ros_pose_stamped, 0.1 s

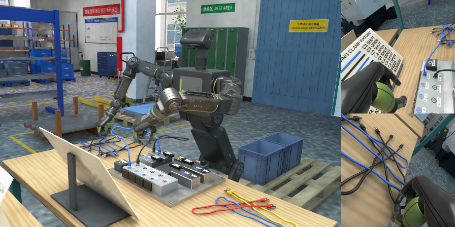R 315 -523 9, -1 1 -100, 100 -1 -1, 0, tips 17 34 107, 19 50 108, 7 45 63, -10 43 56, -22 42 51. L 605 219 230, -23 -19 -95, -64 77 1, 15, tips 15 -26 124, 15 -68 126, 6 -43 74, -10 -40 66, -21 -39 60. Base. Camera 1358 1113 612, -69 -69 -23, -71 70 3
right_pose: {position: {x: 0.3151, y: -0.5233, z: 0.0086}, orientation: {x: -0.710, y: -0.704, z: 0.000, w: 0.006}}
right_gripper: {position: 0.0000}
right_thumb: {thumb_x: 0.0171, thumb_y: 0.0344, thumb_z: 0.1069}
right_index: {index_x: 0.0193, index_y: 0.0497, index_z: 0.1078}
right_middle: {middle_x: 0.0065, middle_y: 0.0446, middle_z: 0.0627}
right_ring: {ring_x: -0.0101, ring_y: 0.0428, ring_z: 0.0557}
right_little: {little_x: -0.0219, little_y: 0.0421, little_z: 0.0509}
left_pose: {position: {x: 0.6049, y: 0.2188, z: 0.2299}, orientation: {x: 0.338, y: -0.929, z: 0.049, w: 0.143}}
left_gripper: {position: 0.0146}
left_thumb: {thumb_x: 0.0152, thumb_y: -0.0260, thumb_z: 0.1242}
left_index: {index_x: 0.0151, index_y: -0.0678, index_z: 0.1255}
left_middle: {middle_x: 0.0064, middle_y: -0.0434, middle_z: 0.0739}
left_ring: {ring_x: -0.0097, ring_y: -0.0401, ring_z: 0.0658}
left_little: {little_x: -0.0211, little_y: -0.0390, little_z: 0.0598}
base: {forward: 0.0000, left: 0.0000, turn_left: 0.000}

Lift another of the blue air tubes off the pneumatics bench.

right_pose: {position: {x: 0.3157, y: -0.5226, z: 0.0221}, orientation: {x: -0.710, y: -0.704, z: 0.000, w: 0.006}}
right_thumb: {thumb_x: 0.0182, thumb_y: 0.0414, thumb_z: 0.1037}
right_index: {index_x: 0.0213, index_y: 0.0417, index_z: 0.1028}
right_middle: {middle_x: 0.0065, middle_y: 0.0447, middle_z: 0.0631}
right_ring: {ring_x: -0.0102, ring_y: 0.0427, ring_z: 0.0557}
right_little: {little_x: -0.0213, little_y: 0.0415, little_z: 0.0515}
left_pose: {position: {x: 0.6048, y: 0.2191, z: 0.2298}, orientation: {x: 0.338, y: -0.929, z: 0.049, w: 0.143}}
left_gripper: {position: 0.0147}
left_thumb: {thumb_x: 0.0150, thumb_y: -0.0263, thumb_z: 0.1249}
left_index: {index_x: 0.0149, index_y: -0.0676, index_z: 0.1255}
left_middle: {middle_x: 0.0063, middle_y: -0.0442, middle_z: 0.0741}
left_ring: {ring_x: -0.0098, ring_y: -0.0403, ring_z: 0.0652}
left_little: {little_x: -0.0209, little_y: -0.0390, little_z: 0.0597}
base: {forward: -0.0001, left: -0.0001, turn_left: -0.001}
